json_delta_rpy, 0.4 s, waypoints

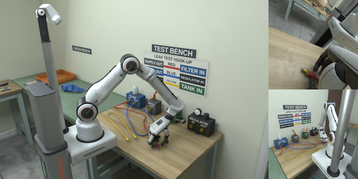R 424 -217 6, 0 0 -100, -96 27 0, 13, tips 24 42 154, 24 91 156, 9 61 105, -14 57 94, -31 55 84. Base. Camera -395 -1084 874, 55 75 -37, 80 -60 -3

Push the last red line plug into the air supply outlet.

{"arm": {"position": {"x": -0.8, "y": 0.2, "z": -12.3}, "rotation": {"roll": 0.0, "pitch": -0.2, "yaw": 0.0}, "thumb": {"thumb_x": -0.2, "thumb_y": 0.2, "thumb_z": 0.0}, "index": {"index_x": -0.2, "index_y": -0.3, "index_z": -0.1}, "middle": {"middle_x": 0.0, "middle_y": 0.2, "middle_z": 0.3}, "ring": {"ring_x": 0.0, "ring_y": 0.1, "ring_z": 0.2}, "little": {"little_x": 0.3, "little_y": 0.0, "little_z": 0.0}}}
